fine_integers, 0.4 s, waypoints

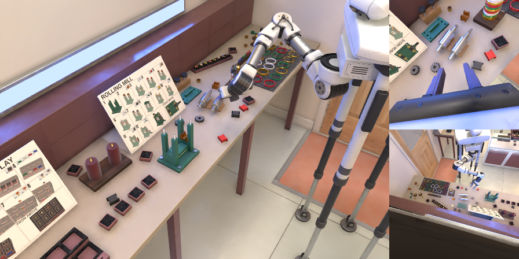R 669 -55 165, 36 -54 -76, -83 -55 0, 42. Base. Camera 518 1251 1110, 17 -73 -66, -97 -22 0
66889,-5522,16528,23590,-12661,8711,4184,0,0,0

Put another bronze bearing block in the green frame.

70762,-21770,12870,19965,-16518,7337,4184,4,2,0
